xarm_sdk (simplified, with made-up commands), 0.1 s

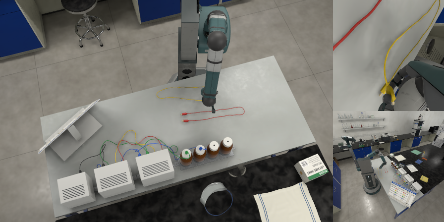R 65 -293 46, 66 52 -54, -75 47 -46, 1, tips 18 36 105, 18 60 107, 7 45 63. Base. Camera -147 -1284 1943, -4 41 -91, 100 3 -3
arm.set_servo_cartesian([64.9, -293.1, 45.8, -139.5, 44.6, -90.9])
arm.set_gripper_position(12)
arm.move_thumb(17.8, 35.9, 105.3)
arm.move_index(18.3, 59.5, 106.6)
arm.move_middle(6.6, 44.9, 62.7)
base.move(0.0, 0.0, 0.0)

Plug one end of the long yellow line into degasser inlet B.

arm.set_servo_cartesian([58.3, -299.0, 51.8, -127.0, 37.1, -72.1])
arm.set_gripper_position(0)
arm.move_thumb(18.8, 50.9, 96.2)
arm.move_index(21.3, 45.5, 97.6)
arm.move_middle(6.6, 44.9, 62.6)
